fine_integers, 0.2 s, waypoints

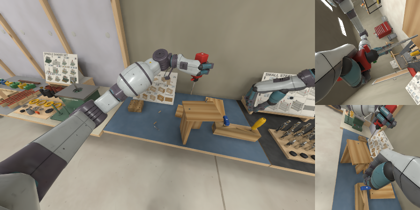R 653 -339 1113, 0 0 -100, 48 88 0, 0, tips 21 50 153, 30 64 154, 6 63 154. L 763 -127 1245, 47 -88 -4, 87 47 -13, 0, tips 14 -57 141, 27 -38 131, 8 -44 98. Base. Head 13 41. Camera 202 18 1444, 74 17 -66, 22 -98 0
65273,-33942,111317,7708,30448,-49,0,2086,4967,15268,3008,6447,15448,618,6314,15399,76275,-12739,124521,7731,15036,-9294,0,1360,-5677,14081,2740,-3831,13119,796,-4433,9775,0,0,0,2219,7142

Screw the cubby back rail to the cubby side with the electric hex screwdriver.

65215,-33873,111387,7703,30437,-42,0,2161,5241,15198,3034,6223,15426,620,6300,15391,78290,-15551,125521,7518,15103,-9099,0,1744,-7491,13275,2675,-3460,12782,852,-3852,9263,-17,27,-1,2217,7142
